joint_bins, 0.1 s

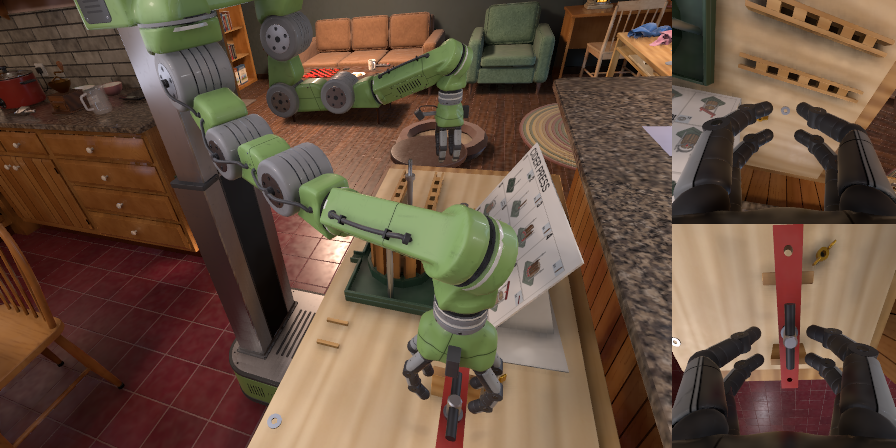R joints 28 47 28 27 136 126 108, 612 -484 163, 0 0 -100, 100 0 0, 50, tips 18 -33 146, 18 33 147, -18 33 146, -18 -33 147. L joints 0 -10 92 30 57 -144 -18, 524 199 192, 1 0 -100, -26 97 0, 25, tips 18 21 147, 18 -20 146, -18 -20 146, -18 21 147. Torso joints 714. Base. Camera 611 -794 668, -34 74 -58, 93 35 -11

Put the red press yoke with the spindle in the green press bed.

128 137 114 126 134 118 135 101 128 128 128 128 128 128 128 128 128 128 128 128 128 128 128 128 128 128 128 50 128 128 128 128 128 128 128 128 128 128 128 128 128 128 128 128
